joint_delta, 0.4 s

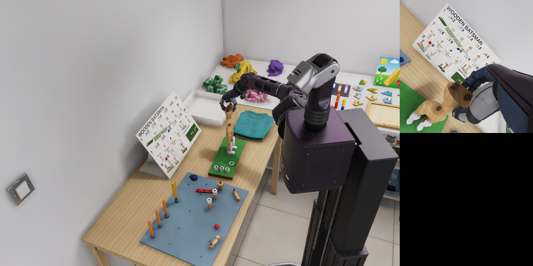R joints -47 53 60 73 81 -55 -28, 211 -664 302, 0 0 -100, 91 -41 0, 32, tips 13 15 104, 20 60 105, 5 60 105, -8 36 48, -18 35 42. Torso joints 851. Base. Camera 392 758 1335, -1 -77 -63, -99 8 -8

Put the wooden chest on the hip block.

R506506503471511498471485t502522495i499489497m500490497r500499501l501499501 B500500500
